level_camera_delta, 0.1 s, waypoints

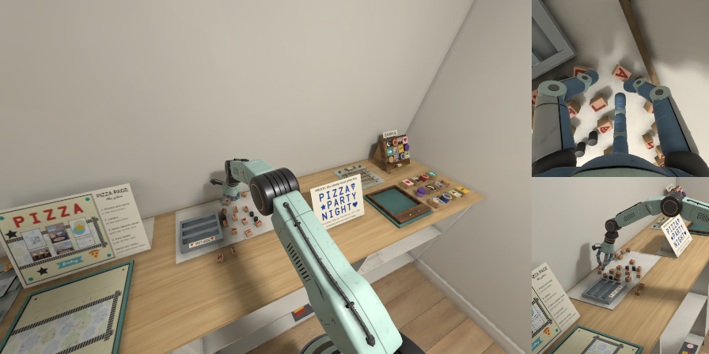R -193 671 669, -25 94 22, 57 -4 82, 31, tips 0 -43 147, 12 7 147, -12 7 146. Base. Camera 736, 0 62 79, 100 0 0

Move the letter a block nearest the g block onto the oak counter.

R494503515502507502501t500500500i500500500m500500500 B499500500
